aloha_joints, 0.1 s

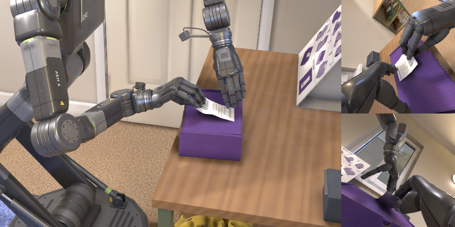R joints 26 35 -80 113 -78 -73 102, 437 -62 880, 91 11 -39, 39 5 92, 0, tips 15 40 124, 22 50 125, 4 51 125, -12 46 120, -28 49 109. L joints 103 22 -119 97 77 -34 7, 502 9 879, 20 18 -96, -30 95 11, 96, tips 15 12 123, 21 -106 124, 4 -106 126, -12 -107 122, -28 -103 103. Torso joints 290. Base. Camera 678 -1459 1662, -20 84 -50, 97 24 2
[1.792, 0.377, -2.072, 1.697, 1.344, -0.600, 0.129, 1.00, 0.015, 0.012, 0.123, 0.021, -0.106, 0.124, 0.004, -0.106, 0.126, -0.012, -0.107, 0.122, -0.028, -0.103, 0.103, 0.450, 0.610, -1.397, 1.979, -1.368, -1.267, 1.779, 0.00, 0.015, 0.040, 0.124, 0.022, 0.050, 0.125, 0.004, 0.051, 0.125, -0.012, 0.046, 0.120, -0.028, 0.049, 0.109, 0.290, 0.000, 0.000, 0.000]

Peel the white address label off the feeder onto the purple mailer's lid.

[1.761, 0.366, -2.077, 1.685, 1.297, -0.586, 0.158, 1.00, 0.015, 0.011, 0.124, 0.021, -0.106, 0.124, 0.004, -0.106, 0.126, -0.012, -0.107, 0.122, -0.028, -0.104, 0.103, 0.447, 0.608, -1.399, 1.968, -1.383, -1.269, 1.792, 0.00, 0.016, 0.054, 0.118, 0.020, 0.041, 0.121, 0.004, 0.047, 0.122, -0.012, 0.046, 0.120, -0.028, 0.049, 0.109, 0.290, 0.000, 0.000, 0.000]
